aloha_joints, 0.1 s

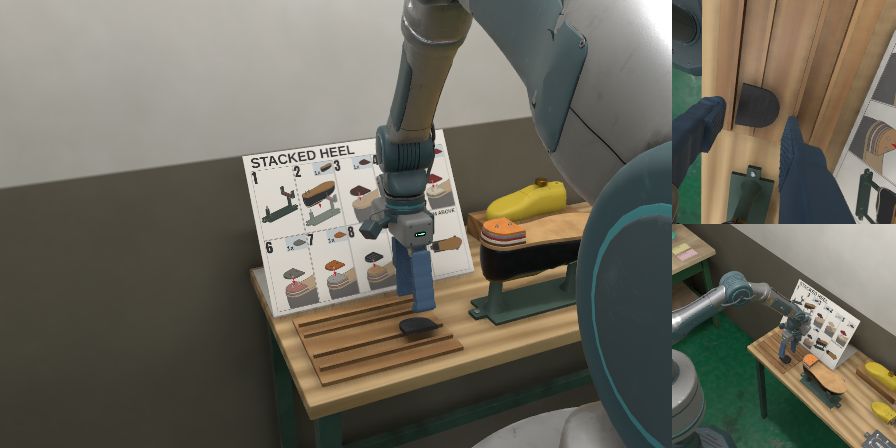R joints 34 64 76 -2 43 82, 561 -360 866, -7 1 -100, 91 -41 -7, 61. Torso joints 314. Camera 25 214 1345, 71 -57 -41, -63 -77 -4
[0.586, 1.123, 1.327, -0.041, 0.750, 1.438, 0.67, 0.314]

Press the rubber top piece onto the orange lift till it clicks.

[0.587, 1.148, 1.322, -0.038, 0.726, 1.436, 0.67, 0.314]
